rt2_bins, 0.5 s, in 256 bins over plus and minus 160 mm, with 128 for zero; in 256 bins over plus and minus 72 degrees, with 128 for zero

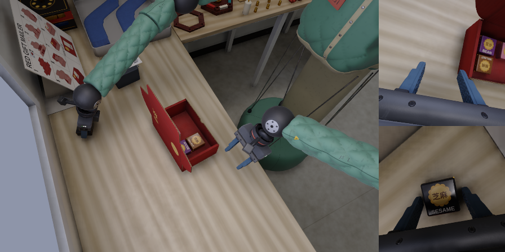R 1115 -195 802, 28 -13 -95, -45 -89 -1, 72. L 708 221 915, 43 -7 -90, 3 -100 9, 60. Base. Camera 1031 411 1694, -28 -41 -87, -87 49 5

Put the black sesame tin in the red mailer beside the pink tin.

0 125 127 135 128 128 128 139 128 128 128 128 128 128 117 128 128 128
